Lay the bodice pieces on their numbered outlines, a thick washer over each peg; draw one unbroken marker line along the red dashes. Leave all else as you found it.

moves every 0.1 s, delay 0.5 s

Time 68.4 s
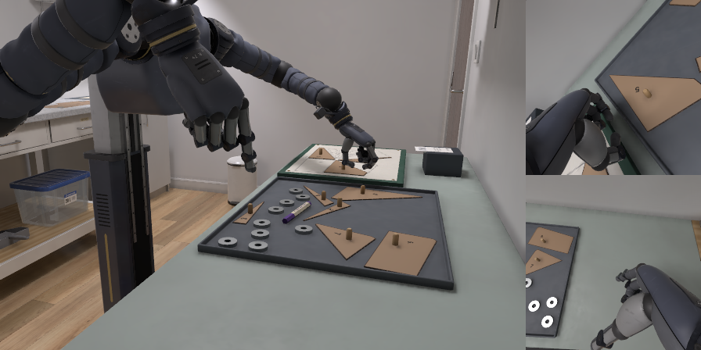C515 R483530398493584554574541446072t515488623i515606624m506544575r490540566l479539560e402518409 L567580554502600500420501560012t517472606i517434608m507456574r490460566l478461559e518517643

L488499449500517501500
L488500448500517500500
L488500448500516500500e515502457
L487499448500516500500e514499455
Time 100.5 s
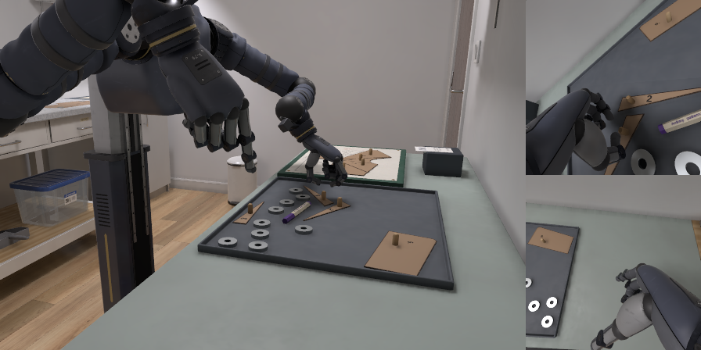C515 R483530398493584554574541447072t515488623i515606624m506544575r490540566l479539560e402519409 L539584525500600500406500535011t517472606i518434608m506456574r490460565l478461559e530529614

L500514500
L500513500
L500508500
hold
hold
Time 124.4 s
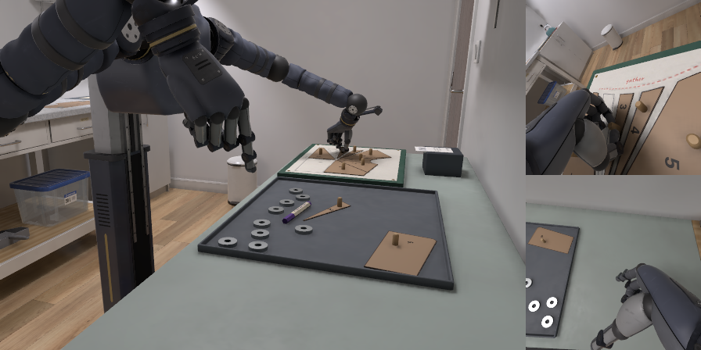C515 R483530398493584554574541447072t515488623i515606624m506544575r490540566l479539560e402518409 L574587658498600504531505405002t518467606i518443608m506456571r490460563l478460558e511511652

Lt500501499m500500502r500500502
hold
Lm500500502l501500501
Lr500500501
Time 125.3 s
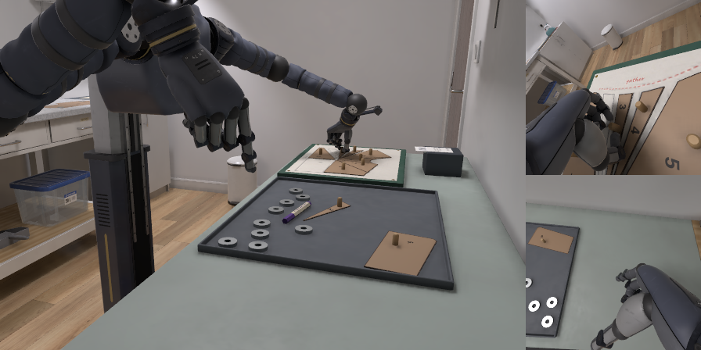C515 R483530398493584554574541447072t515488623i515606624m506544575r490540566l479539560e402518409 L574587658498600504531505405011t517472606i517434608m506457574r490460566l479461559e511511652

L500492500
L500485500
L500484501499499500500
L499488500498498499500
L500494500497497498500
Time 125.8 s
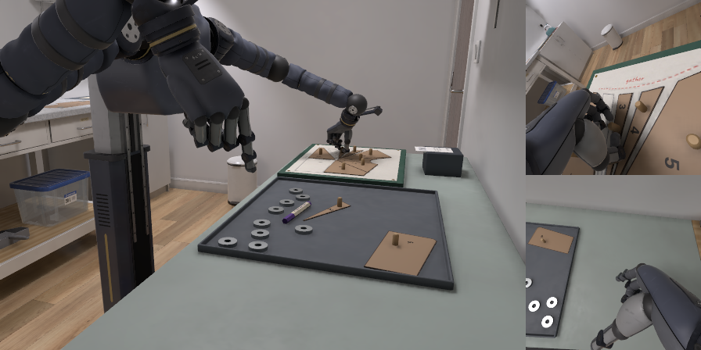C515 R483530398493584554574541447072t515488623i515606624m506544575r490540566l479539560e402518409 L574588658498600504532505405011t517472606i517434608m506457574r490460566l479461559e511511652

L500498501497496498500
hold
hold
hold
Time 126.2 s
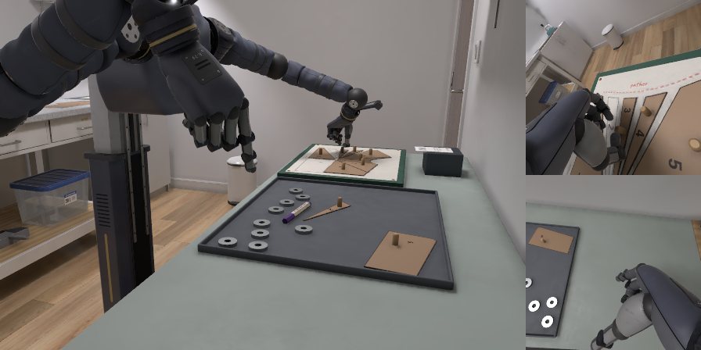C515 R483530398493584554574541447072t515488623i515606624m506544575r490540566l479539560e402518409 L574582658499600503533503406011t517472606i517434608m506457574r490460566l479461559e510508654

L500506500
L500513500
L500515500
L500514500
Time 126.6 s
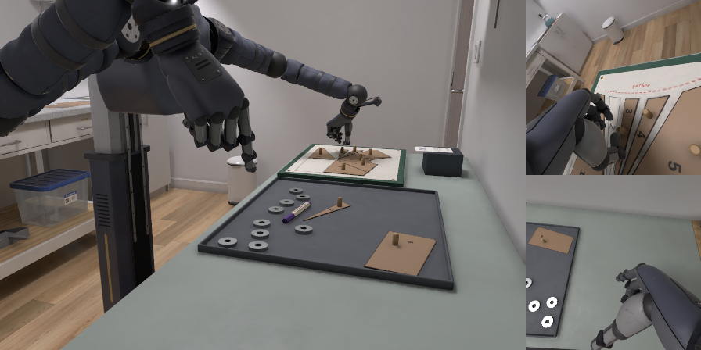C515 R483530398493584554574541447072t515488623i515606624m506544575r490540566l479539560e402518409 L574581658500600500536500407011t517472606i517434608m506457574r490460566l479461559e509508654

L500508500
hold
hold
L500500500t501495500i501505500
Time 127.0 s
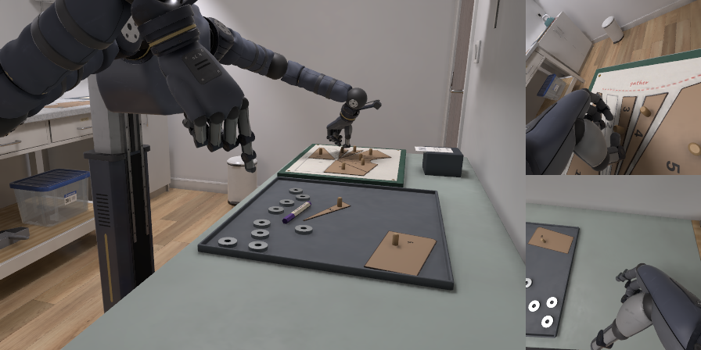C515 R483530398493584554574541447072t515488623i515606624m506544575r490540566l479539560e402518409 L574586658500600500536500407011t517472606i517434608m506457574r490460566l479461559e510509653

hold
Lt500496500i500505500
Li500505500
Lt500499500i501505500
Lt500498500i501505500
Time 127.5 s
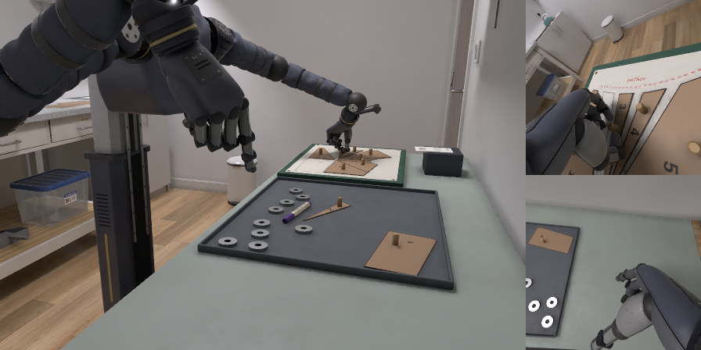C515 R483530398493584554574541447072t515488623i515606624m506544575r490540566l479539560e402518409 L574588658500600500536500407011t517472606i517435608m506457574r490460566l479461559e510510653

Lt500501500i500501500
Lt500500499i500500499m500500499r500500499l500500499
Lm500500498r500500498
Lt500498499i500502499
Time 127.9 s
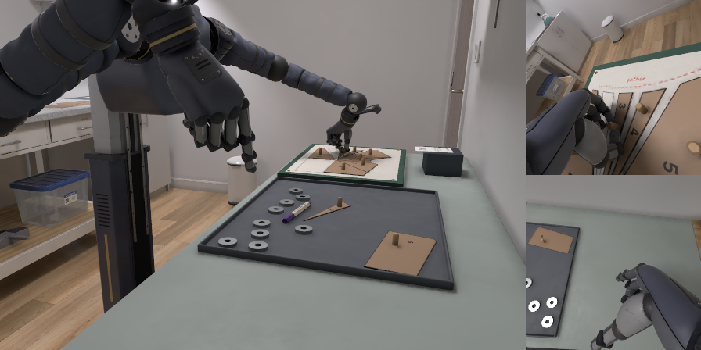C515 R483530398493584554574541447072t515488623i515606624m506544575r490540566l479539560e402518409 L574588658500600500536500407003t517467606i518441608m506457574r490460566l479461559e510510652

Lm500500498l500500499
Lt500499500r500499499
hold
L500498500
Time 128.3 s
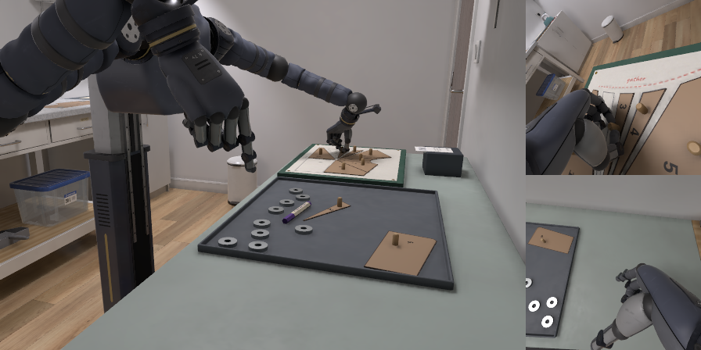C515 R483530398493584554574541447072t515488623i515606624m506544575r490540566l479539560e402518409 L574588658500600500536500407003t517468606i519442608m506457574r490460565l479460559e510510652

L500495500502500501500
L499493500503501501500
L499494500503501501500
L500495500503501501500
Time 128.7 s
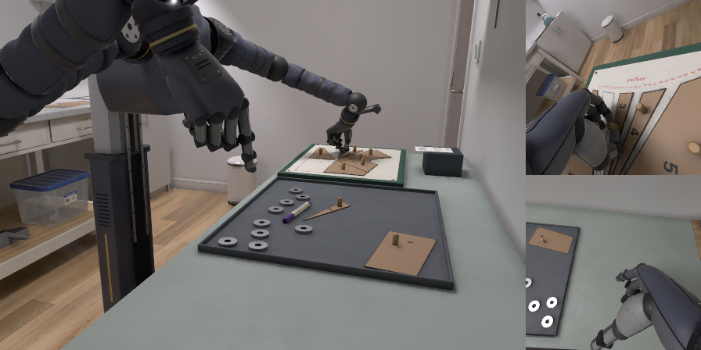C515 R483530398493584554574541447072t515488623i515606624m506544575r490540566l479539560e402518409 L574588658500600500536500407002t517466606i518443608m506456571r490459564l478460558e510510652

hold
hold
hold
L500503500499501501500
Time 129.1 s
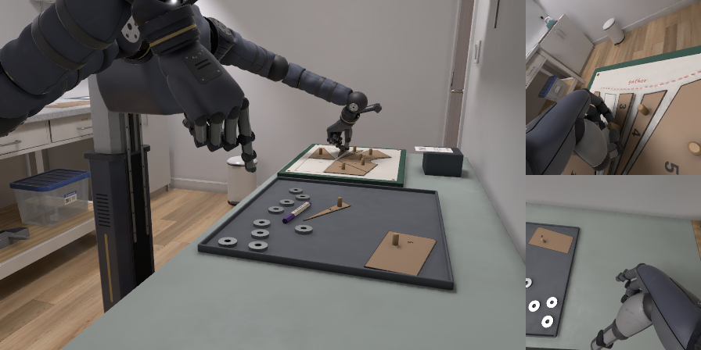C515 R483530398493584554574541447072t515488623i515606624m506544575r490540566l479539560e402518409 L574586658499600503535503406002t517467606i518443608m506457571r490459563l478460558e510510653

L500506500499503502500
L500507500
L500506500
hold
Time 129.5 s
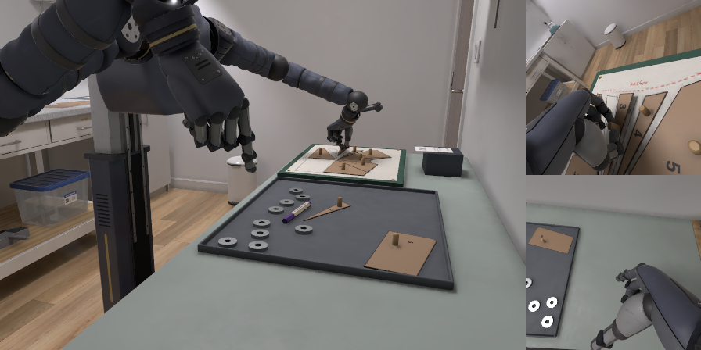C515 R483530398493584554574541447072t515488623i515606624m506544575r490540566l479539560e402518409 L574585658499600505535505406002t517467606i518443608m506457571r490459563l478460558e511510652

hold
hold
Li500501500
Li500501500
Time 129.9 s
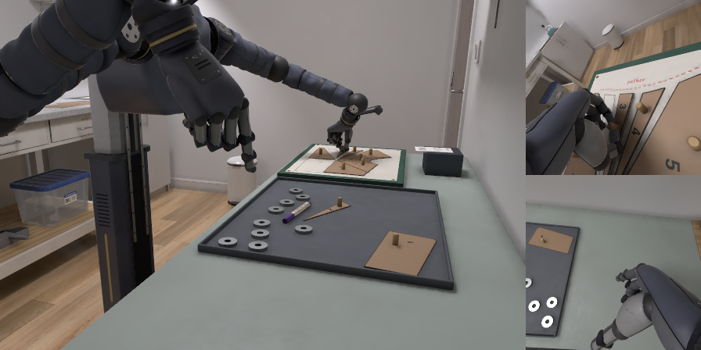C515 R483530398493584554574541447072t515488623i515606624m506544575r490540566l479539560e402518409 L574587658497600504532505405002t517467606i518443608m506457571r490459563l478460558e511511652

Lt500502500i500498500
L500500500t500504501i500497499
Lt500505501i500496500
Lt500504500i499493500m500500501r500500501
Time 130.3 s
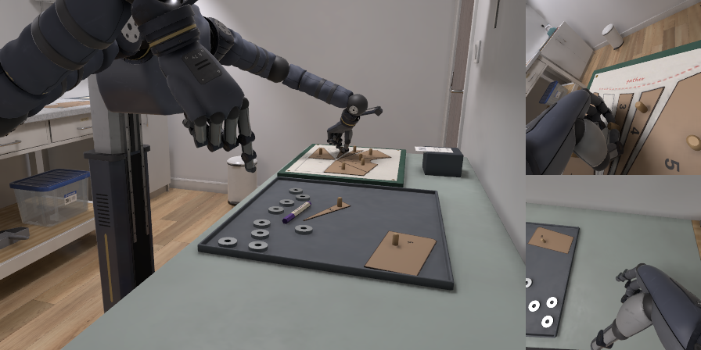C515 R483530398493584554574541447072t515488623i515606624m506544575r490540566l479539560e402518409 L574588658497600504532505405002t517467606i518443608m506457571r490459563l478460558e511511652

Lt500501500i499495500m500500502r500500502l500500501
Lm500500502
Lm500500502
Ll501500501
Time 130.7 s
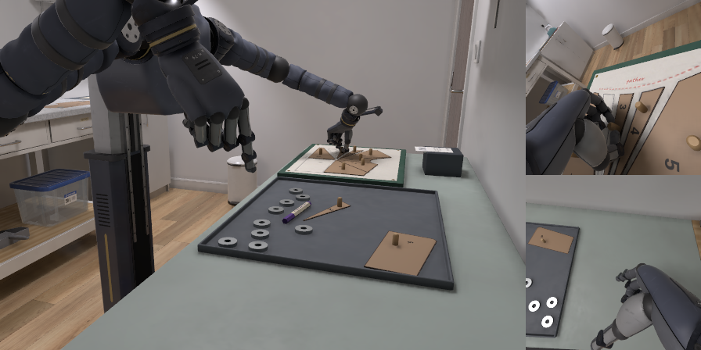C515 R483530398493584554574541447072t515488623i515606624m506544575r490540566l479539560e402518409 L574588658497600504532505405007t517470607i518440608m506457571r490459563l478460558e511511652

Lr500501501
hold
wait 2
L500494500499500499500
L500488500498500499500
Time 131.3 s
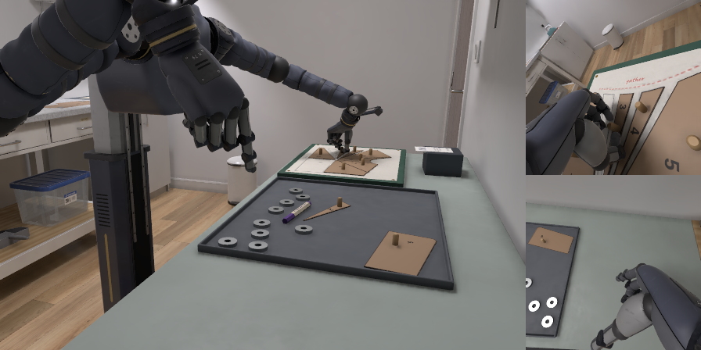C515 R483530398493584554574541447072t515488623i515606624m506544575r490540566l479539560e402518409 L574588658497600504532505405011t517471607i517435608m506457574r490460566l479461559e511511652

L500483498497501498500
L499482494497502498500
L499488483498506499500e496491505
L499495471499510499500e501495501
L499499458500513500500
L498500450500515500500
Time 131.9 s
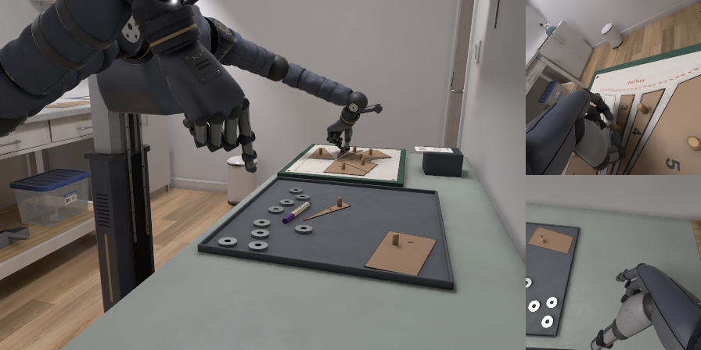C515 R483530398493584554574541447072t515488623i515606624m506544575r490540566l479539560e402518409 L574584658498600502532503405011t517471607i517435608m506457574r490460566l479461559e510509654

L498501447500517500500
L498501447500517500500
L498500447500517500500
L498500447500517500500
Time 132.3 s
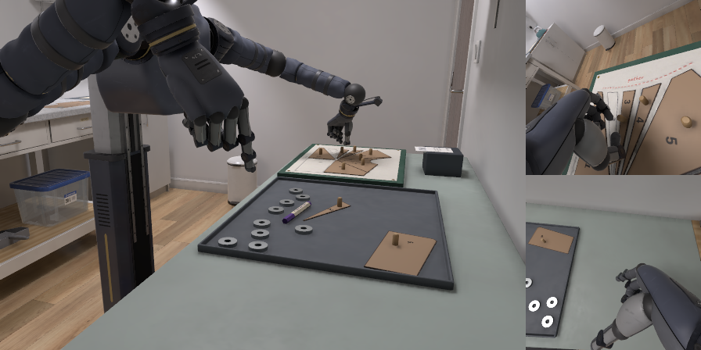C515 R483530398493584554574541446072t515488623i515606624m506544575r490540566l479539560e402519409 L573580648500600500521500402011t517471607i517435608m506457574r490460566l479461559e509507654

L499500447500517500500e515509483
L499500447499517501500
L498500446499518501500
L497500446500518500500
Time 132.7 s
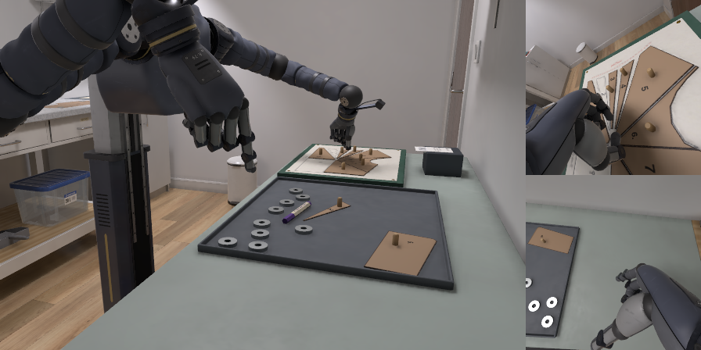C515 R483530398493584554574541447072t515488623i515606624m506544575r490540566l479539560e402518409 L572580625500600500496500400011t517471607i517435608m506457574r490460566l479461559e513511650

L498500447500517499500
L499500447500517500500
L498500447500517500500e516508470
L498500447499517500500e516505469
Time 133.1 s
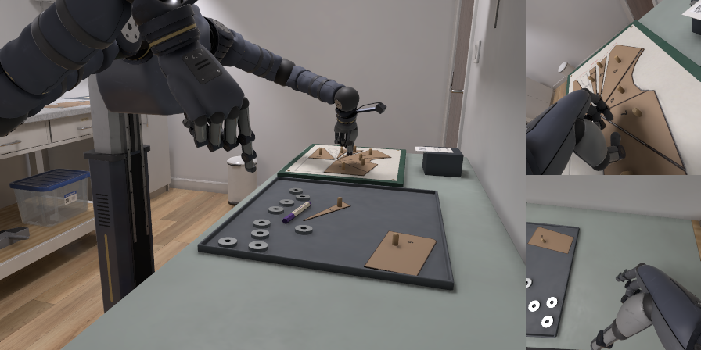C515 R483530398493584554574541446072t515488623i515606624m506544575r490540566l479539560e402518409 L571580602500600500470500405011t517471607i517435608m506457574r490460566l479461559e520516641

L498500447499517500500
L498500447500517500500
L498500447500517500500
L498500447500517500500e511503466
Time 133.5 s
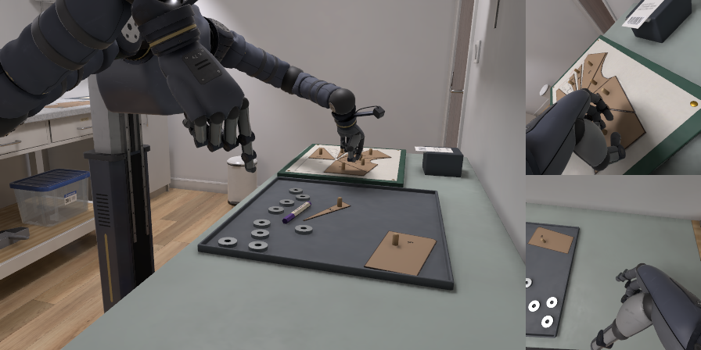C515 R483530398493584554574541446072t515488623i515606624m506544575r490540566l479539560e402518409 L570580578500600500446500416011t517471607i517435608m506457574r490460566l479461559e527521628

L498500447499518500500e510500465
L499499447499518500500e508500465
L498499447499517499500e506500464
L498500447500517499500e504500463
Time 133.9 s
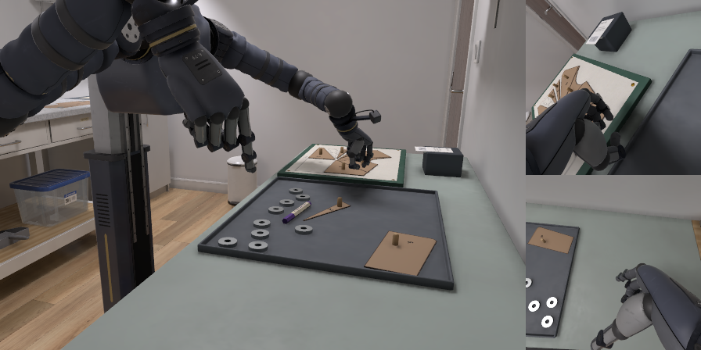C515 R483530398493584554574541446072t515488623i515606624m506544575r490540566l479539560e402518409 L569580554500600500426500433011t517471607i517435608m506457574r490460566l479461559e532525613

L498500447500517500500e503499463
L498499447499517500500e502496464
L498499447499517500500
L498500447499517500500
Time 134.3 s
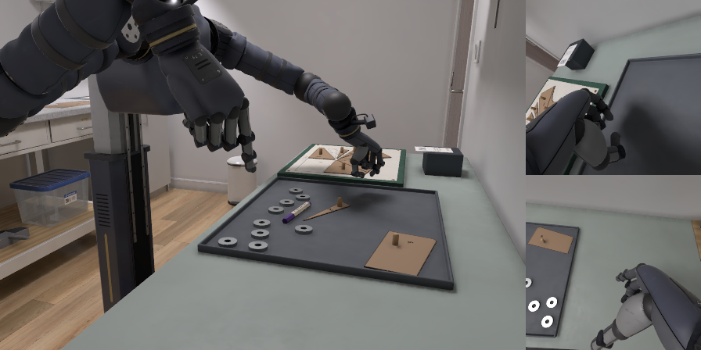C515 R483530398493584554574541446072t515488623i515606624m506544575r490540566l479539560e402518409 L568580531500600500411500455011t517471607i517435608m506457574r490460566l479461559e536525597

L498500447499517500500
L498499447500517499500
L498499447499518499500e493493462
L498500447499518500500e490492462
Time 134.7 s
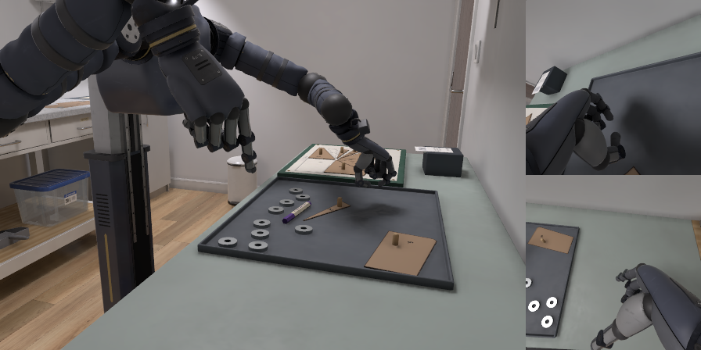C515 R483530398493584554574541446072t515488623i515606624m506544575r490540566l479539560e402518409 L567580507500600500402500480011t517471607i517435608m506457574r490460566l479461559e536523581

L499500448499517500500e487492461
L499500450499516499500
L499502457499514499500
L499506467499511500500
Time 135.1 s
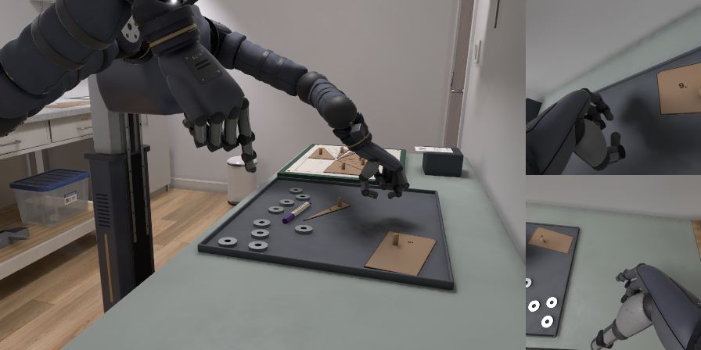C515 R483530398493584554574541446072t515488623i515606624m506544575r490540566l479539560e402519409 L566580484500600501400500506011t517471607i517435608m506457574r490460566l479461559e533522564

L499510480499506500500
L500511492499503500500
L501508499
hold
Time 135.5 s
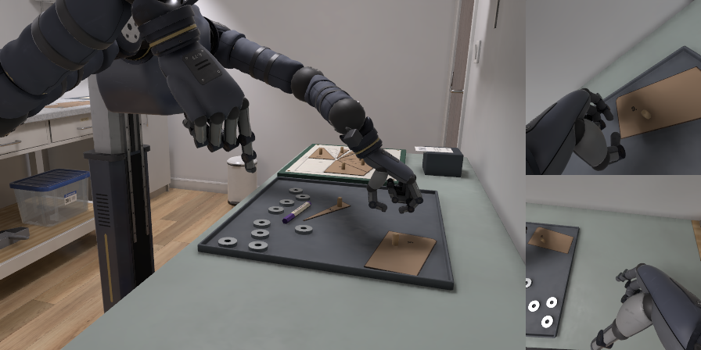C515 R483530398493584554574541446072t515488623i515606624m506544575r490540566l479539560e402518409 L565580461500600501405500531011t517471607i517435608m506457574r490460566l479461559e526519546

L500500500
hold
L500501500
L500506501
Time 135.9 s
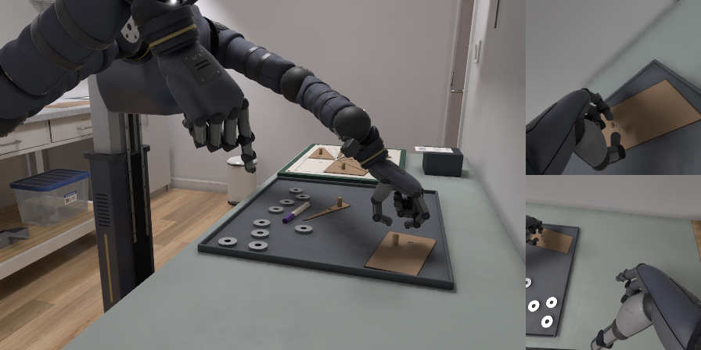C515 R483530398493584554574541447072t515488623i515606624m506544575r490540566l479539560e402518409 L565584454500600500408500539011t517471607i517435608m506457574r490460566l479461559e521520541

L500512501
L500515500
L500514500
L500508500
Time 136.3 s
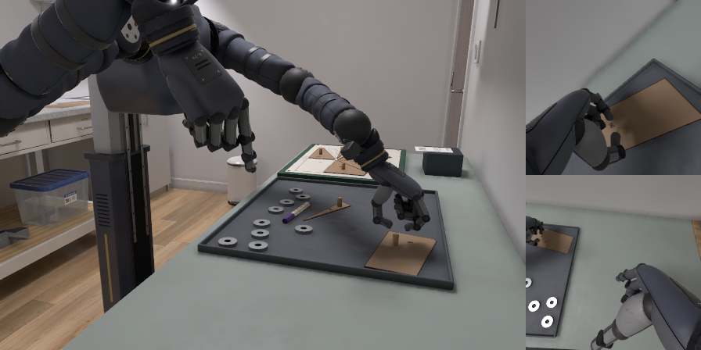C515 R483530398493584554574541447072t515488623i515606624m506544575r490540566l479539560e402518409 L565584453500600500408500539011t517471607i517435608m506457574r490460566l479461559e521520540

hold
hold
Lt500496500i500505500
Lt500495500i501505500
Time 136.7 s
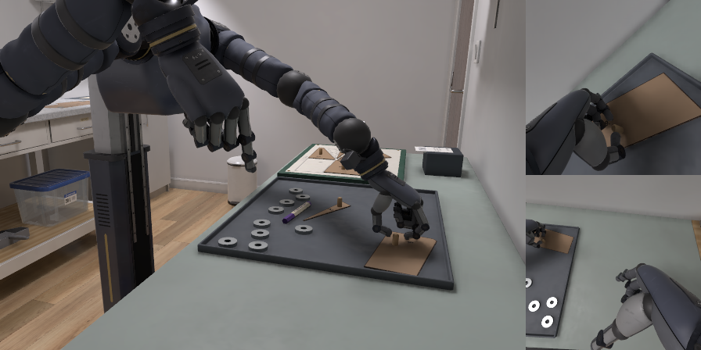C515 R483530398493584554574541447072t515488623i515606624m506544575r490540566l479539560e402518409 L565590453500600500408500539011t517471607i517435608m506457574r490460566l479461559e519522539

Li501505500
Li501506500
Li500505500
Lt500498500
Lt500500499i500502499r500500499
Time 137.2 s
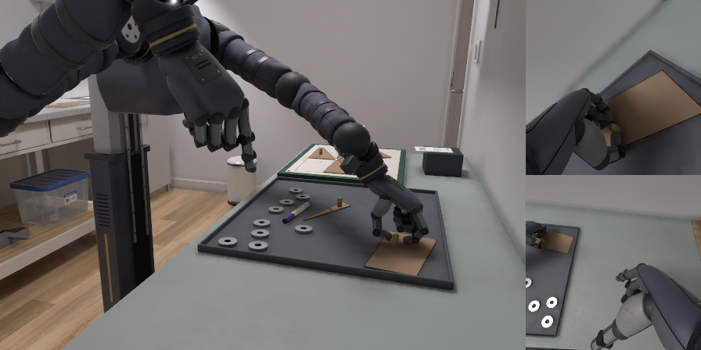C515 R483530398493584554574541447072t515488623i515606624m506544575r490540566l479539560e402518409 L565591454500600500408500539006t517468607i518438608m506457574r490460566l479461559e518522539

Lt501499498i501502498m500500497r500500497l500500498
Lt501498498i501504498
Lm500500497r500500497l500500497
Lm500500497r500500497
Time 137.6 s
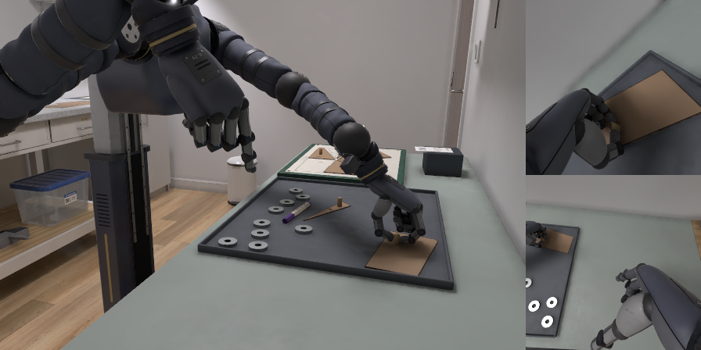C515 R483530398493584554574541447072t515488623i515606624m506544575r490540566l479539560e402518409 L565590454500600500408500539002t517467607i518442609m506457574r490460566l479461559e518522539

Lm500500497l501499498
Lm500500497r500499498l500499498
L499499500
L499494500
L500486501
L501474501
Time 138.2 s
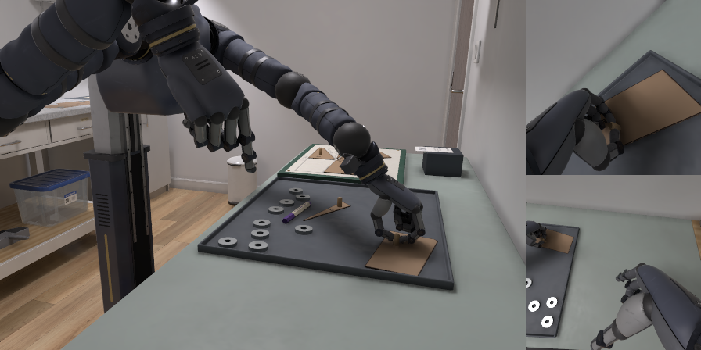C515 R483530398493584554574541447072t515488623i515606624m506544575r490540566l479539560e402518409 L565591454500600500408500539001t518466606i519443608m506457570r490460562l478460556e518522539

L500465500e514483506
L500463501
L500466503
L499476512501499500500
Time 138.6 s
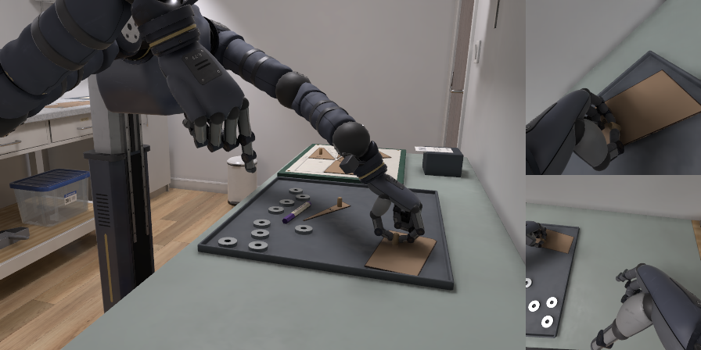C515 R483530398493584554574541447072t515488623i515606624m506544575r490540566l479539560e402518409 L564589454500600500408500539001t518466606i519443608m507457567r490459560l478459554e520521540

L497487522
L496496535500499500500
L495499544
L494500550500499500500e518505550
